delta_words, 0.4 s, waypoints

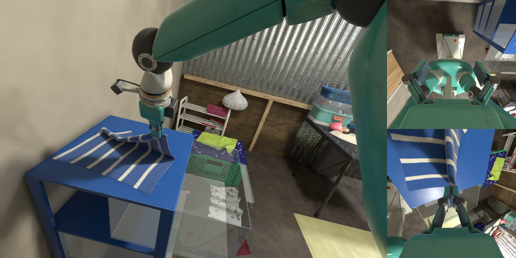R -55 247 418, 3 91 42, 19 -42 89, 2. L -156 45 -103, 0 100 0, 13 0 99, 96. Camera 1257, 9 47 88, 98 -19 0

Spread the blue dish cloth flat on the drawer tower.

R left 7 down 30 near 59 tipaway 5 cw 1 tipleft 3 open 2 L near 1 tipaway 0
